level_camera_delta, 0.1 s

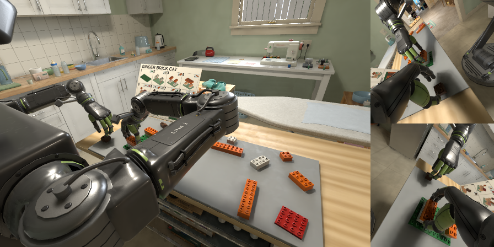R -248 431 622, -2 100 2, -74 -3 67, 57, tips 15 12 124, 23 84 125, 6 84 125, -10 43 56, -22 42 51. L -406 430 696, 3 100 -1, -88 3 47, 46, tips 15 -16 124, 24 -77 125, 6 -77 125, -10 -40 66, -21 -39 59. Base. Camera 490, -3 51 86, 100 6 0

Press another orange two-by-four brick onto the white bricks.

R501511499496500496485t503541488i499478497m499479495r500500500l501500501 L500500500500500500499t500500500i500499500m500500499r500500499l500500499 B500500500
